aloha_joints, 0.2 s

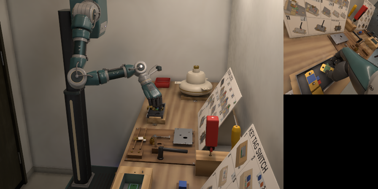R joints -5 30 -15 112 -4 -80 81, 452 -267 58, 13 14 -98, 59 -80 -4, 10, tips 15 27 124, 15 61 125, 7 44 68, -10 41 60, -22 40 54. Torso joints 890. Base. Camera 611 -1783 693, -15 93 -35, 99 15 -2
[-0.083, 0.530, -0.254, 1.951, -0.073, -1.399, 1.416, 0.11, 0.015, 0.027, 0.124, 0.015, 0.061, 0.125, 0.007, 0.044, 0.068, -0.010, 0.041, 0.060, -0.022, 0.040, 0.054, 0.890, 0.000, 0.000, 0.000]

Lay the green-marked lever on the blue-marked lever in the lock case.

[-0.073, 0.478, -0.257, 1.970, -0.143, -1.469, 1.474, 0.00, 0.016, 0.031, 0.124, 0.016, 0.058, 0.124, 0.007, 0.044, 0.068, -0.010, 0.041, 0.060, -0.021, 0.040, 0.055, 0.890, 0.000, 0.000, 0.000]
